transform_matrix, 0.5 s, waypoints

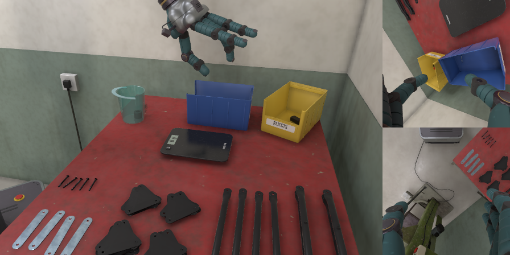R 751 60 417, 0 0 -100, 0 100 0, 202, tips 0 -119 232, 37 116 235, 0 116 235, -37 116 235. L 386 875 244, 46 41 -79, -79 -21 -57, 99, tips 0 65 232, 37 -162 209, 0 -62 235, -37 -160 210. Camera 1216 255 564, -74 46 -49, 53 85 1
right matrix: -1.000 -0.001 -0.001 0.751 -0.001 1.000 -0.002 0.060 0.001 -0.002 -1.000 0.417; gripper: 0.202; thumb: 0.000 -0.119 0.232; index: 0.037 0.116 0.235; middle: 0.000 0.116 0.235; ring: -0.037 0.116 0.235
left matrix: 0.399 -0.794 0.459 0.386 -0.887 -0.206 0.414 0.875 -0.234 -0.572 -0.786 0.244; gripper: 0.099; thumb: 0.000 0.065 0.232; index: 0.037 -0.162 0.209; middle: 0.000 -0.062 0.235; ring: -0.037 -0.160 0.210

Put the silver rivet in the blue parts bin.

done
